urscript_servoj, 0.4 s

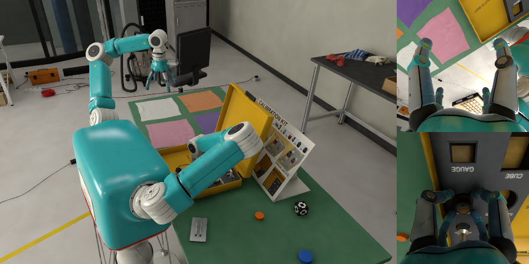R joints 119 34 -105 121 104 -55 67, 320 -50 42, 0 0 -100, 83 56 0, 47, tips 0 -30 123, 28 0 122, 0 31 122, -28 0 122. L joints 156 85 -118 104 -47 103 -48, 350 334 357, 0 0 -100, 0 -100 0, 126, tips 0 73 123, 73 0 123, 0 -73 123, -73 0 123. Torso joints 340. Base. Camera -163 -861 952, 42 71 -56, 86 -52 -1
servoj([2.0725, 0.5856, -1.8386, 2.1062, 1.8141, -0.9559, 1.1629]) # right
rq_move(160) # right
set_thumb([0.000, -0.030, 0.123]) # right
set_index([0.028, 0.000, 0.122]) # right
set_middle([0.000, 0.031, 0.122]) # right
set_ring([-0.028, 0.000, 0.122]) # right
servoj([2.7250, 1.4883, -2.0645, 1.8108, -0.8239, 1.7998, -0.8378]) # left
rq_move(0) # left
set_thumb([0.000, 0.073, 0.123]) # left
set_index([0.073, 0.000, 0.123]) # left
set_middle([0.000, -0.073, 0.123]) # left
set_ring([-0.073, 0.000, 0.123]) # left
set_torso([0.340])
set_base([0.000, 0.000, 0.0000])

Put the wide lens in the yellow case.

servoj([2.0791, 0.5933, -1.8311, 2.1105, 1.8246, -0.9631, 1.1591]) # right
rq_move(161) # right
set_index([0.032, 0.000, 0.123]) # right
set_middle([0.000, 0.030, 0.123]) # right
set_ring([-0.032, 0.000, 0.124]) # right
set_base([0.000, 0.000, 0.0005])
